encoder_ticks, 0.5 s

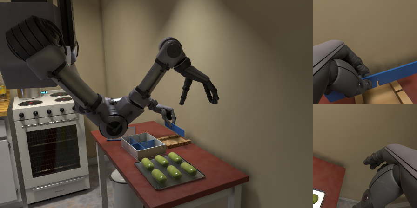R joints 30 -15 114 164 107 173, 549 -84 338, 0 -1 -100, 100 1 0, 96, tips 15 -12 123, 26 105 124, 5 106 125, -16 106 122, -40 102 103. L joints 5 24 92 34 -46 22, 559 373 102, 25 -39 -89, -95 -29 -13, 0, tips 15 -41 124, 21 -53 126, 5 -53 124, -12 -41 58, -27 -39 53. Torso joints 676. Base. Camera 238 -982 553, 17 96 -23, 98 -18 -2
2393,1876,3350,3914,3262,4011,96,15,-12,123,26,105,124,5,106,125,-16,106,122,-40,102,103,2103,2319,3094,2432,1521,2298,0,15,-41,124,21,-53,126,5,-53,124,-12,-41,58,-27,-39,53,676,0,0,2048

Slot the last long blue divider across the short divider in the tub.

2392,1875,3351,3913,3261,4010,96,15,-12,123,26,105,124,5,106,125,-16,106,122,-40,102,103,1841,2350,3351,2315,1560,2472,0,18,-65,113,20,-39,119,5,-43,119,-12,-42,56,-27,-40,51,676,0,0,2048
